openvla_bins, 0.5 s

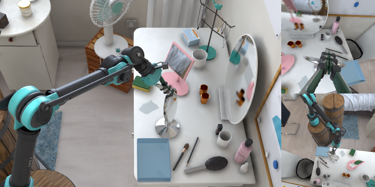R 136 4 1552, 66 61 44, -33 76 -56, 0. Camera 1541, 2 -59 -81

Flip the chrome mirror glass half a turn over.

92 128 149 127 133 124 1
